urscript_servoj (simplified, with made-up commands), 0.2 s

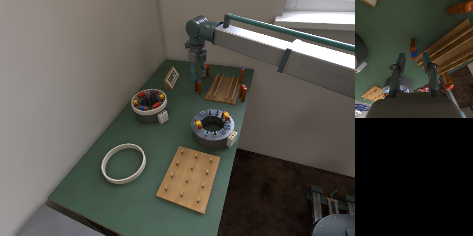R joints 21 94 235 235 0 -94 19, 919 -325 105, 0 0 -100, -64 -77 0, 40. Torso joints 581. Base. Camera 664 434 620, 33 -63 -70, -92 -38 -9
servoj([0.3581, 1.6376, 0.235, 0.235, 0.0002, -1.6378, 0.3366])
rq_move(148)
set_torso([0.581])
set_base([0.000, 0.000, 0.0000])

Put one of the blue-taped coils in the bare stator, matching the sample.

servoj([0.3576, 1.6195, 0.234, 0.234, 0.0000, -1.6196, 0.3454])
